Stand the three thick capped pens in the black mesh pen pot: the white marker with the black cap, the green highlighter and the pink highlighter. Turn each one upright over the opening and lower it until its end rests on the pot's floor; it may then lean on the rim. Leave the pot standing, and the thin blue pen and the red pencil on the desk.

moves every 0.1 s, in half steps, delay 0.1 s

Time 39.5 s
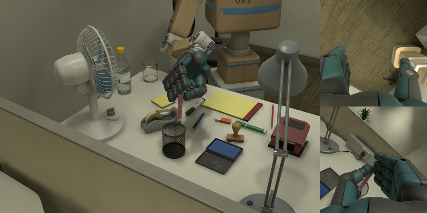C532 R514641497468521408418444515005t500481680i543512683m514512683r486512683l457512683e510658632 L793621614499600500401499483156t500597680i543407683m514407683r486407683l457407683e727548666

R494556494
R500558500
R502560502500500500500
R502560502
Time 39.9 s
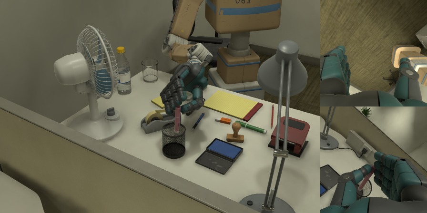C532 R512653495468521408418444515005t500481680i543512683m514512683r486512683l457512683e512660634 L793621614499600500401499483156t500597680i543407683m514407683r486407683l457407683e727548666

R504556500
R502548500
R502536502
R500528502
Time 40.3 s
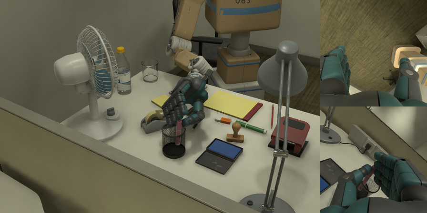C532 R513665494468521408418444515005t500481680i543512683m514512683r486512683l457512683e516663637 L793621614499600500401499483156t500597680i543407683m514407683r486407683l457407683e727548666

R500518502
R498514502
hold
hold
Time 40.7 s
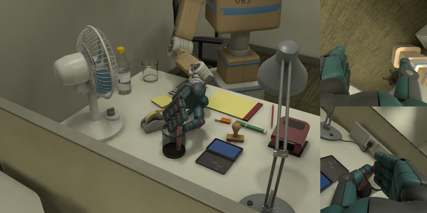C532 R514670494468521407419444515005t500481680i543512684m514512683r486512684l457512683e518664637 L793621614499600500401499483156t500597680i543407683m514407683r486407683l457407683e727548666

hold
R496502502t500506498i500497499m500497499r500497499l500497499
R496500504t500499500i500499500m500499500r500499500l500499500
Ri500501500m500501500r500501500l500501500
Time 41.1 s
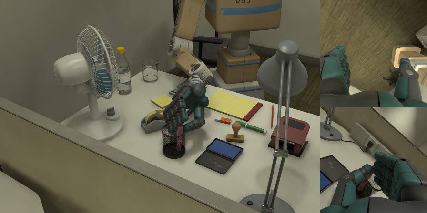C532 R514670494468521407418444515005t500482680i543512684m514512684r486512684l457512684e518664637 L793621614499600500401499483156t500597680i543407683m514407683r486407683l457407683e727548666

Rt500498500i500502500m500502500r500502500l500502500
Rt500498500i500503500m500503500r500503500l500503500
R496498502t500497500r500503500
R496492504502500500500t500490500i500509499m500509499r500510499l500509499
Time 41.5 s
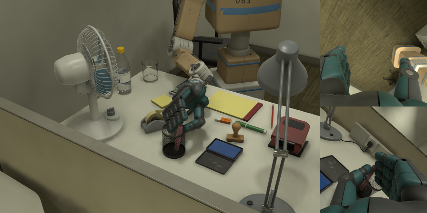C532 R514670494468521407418444515009t500480680i543515684m514515684r486515684l457515684e518664637 L793621614499600500401499483156t500597680i543407683m514407683r486407683l457407683e727548666

R498486504t500483500i500513499m500513499r500511498l500513499
R498474504502500500500t500481500r500513500
R498462506504500498500t500491500i500507500m500507500r500507500l500507500
R500450510506500498500t500499500
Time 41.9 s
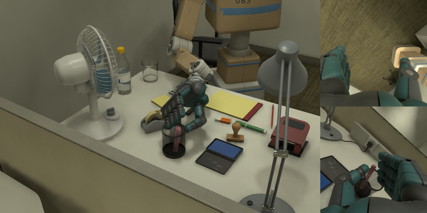C532 R514668495468522408418444514031t500469680i543526683m514526683r486526683l457526683e517664637 L792621614499600500401499483156t500597680i543407683m514407683r486407683l457407683e727548666

R501448514506500498500
R505456518506500496500
R505470520506500496500t500502500
R501484514504500498500
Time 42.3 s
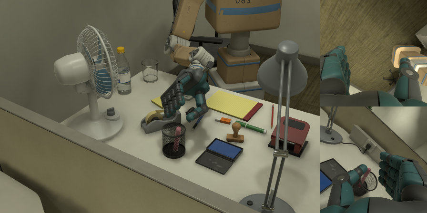C532 R515658498469527409417445512035t500467680i543528683m514528683r486528683l457528683e514662636 L793621614499600500401499483156t500597680i543407683m514407683r486407683l457407683e727548666

hold
R498498502
hold
R498496502
R498488502e508490492 L494488508e498498492
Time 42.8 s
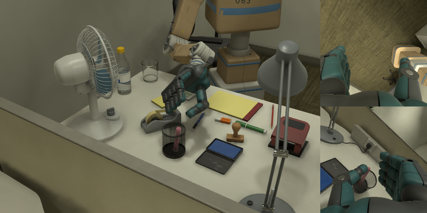C532 R515656499469529409417445511034t500468680i543528683m514528683r486528683l457528683e513661636 L793621614499600500401499483156t500597680i543407683m514407683r486407683l457407683e727548666

R498474502e508476492 L494472508498500500500e498484496
R498458502e508462492 L494452508e498470496
R496448502e508454492 L494440508498500500500e496464494
R496444502e508450490 L494434506498500498500e496462492
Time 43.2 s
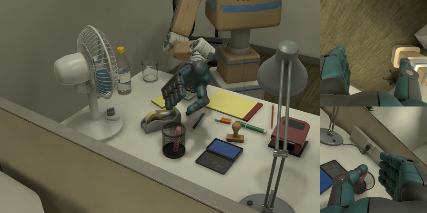C532 R515651499469529409417445511034t500468680i543528683m514528683r486528683l457528683e513657636 L792616615499600499401499484156t500597680i543407683m514407683r486407683l457407683e727543667

R498448502e508454492 L494440506e496464492
R498458502e510458494 L494450506e496470490
R498462502e510460494 L494456506498500500500e498472490
R498462502e510460494 L494456506e498472490
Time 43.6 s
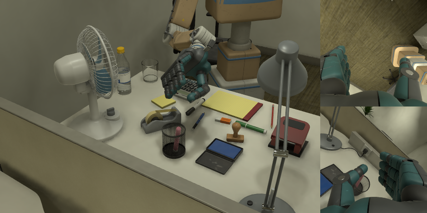C532 R515640499469529409417445511034t500468680i543528683m514528683r486528683l457528683e513647635 L792603615500600498401500484156t500597680i543407683m514407683r486407683l457407683e727533668

R498460502e510460494 L494456506e498472490
R496460502e508458494 L494454506e498470488
R496460502e508458494 L494454506e498468490
R498466502e510460496 L494462506e498470490
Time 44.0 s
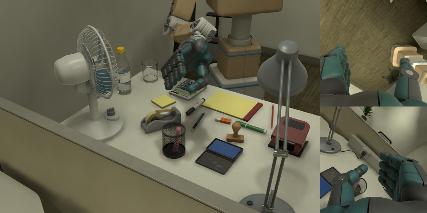C532 R515632499469529409417445511034t500468680i543528683m514528683r486528683l457528683e513638636 L792594615500600498401499484156t500597680i543407683m514407683r486407683l457407683e727524669

R498480504e512472496 L494476506e498482488
hold
hold
hold
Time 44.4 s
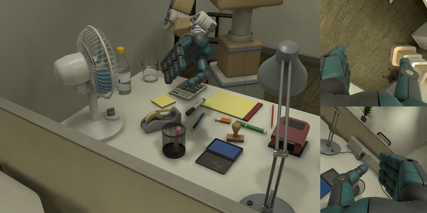C532 R515628499469529409417445511034t500468680i543528683m514528683r486528683l457528683e514632636 L792589615500600498401500484156t500597680i543407683m514407683r486407683l457407683e727518669

hold
L494494506
R504498504504500500500t500504500i500496500m500496500r500496500l500496500
R516502509514498503500
